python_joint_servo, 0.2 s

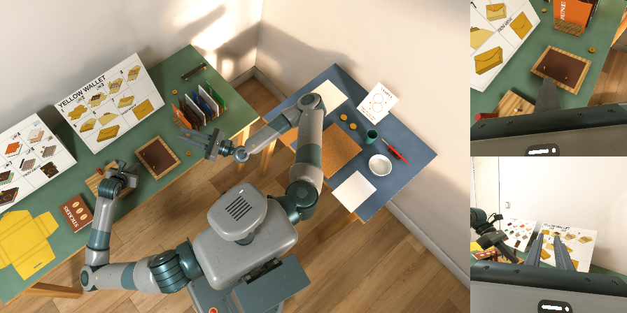R joints 77 44 -113 134 -49 -56 -64, 569 -14 267, 71 69 12, 70 -71 -4, 26. L joints 24 42 -22 122 -125 77 1, 600 210 99, 49 -46 -74, -67 -74 2, 0. Torso joints 694. Base. Camera -106 152 1628, 33 -21 -92, -48 -88 3
right.servo_j([1.349, 0.763, -1.976, 2.339, -0.859, -0.982, -1.118])
right.gripper.move(0.026)
left.servo_j([0.423, 0.729, -0.390, 2.137, -2.174, 1.345, 0.023])
left.gripper.move(0.000)
torso.move(0.694)
base.move(0.000, 0.000, 0.000)

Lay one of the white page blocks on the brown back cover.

right.servo_j([1.438, 0.797, -2.044, 2.373, -0.519, -1.067, -1.209])
left.servo_j([0.424, 0.727, -0.401, 2.133, -2.180, 1.348, 0.015])
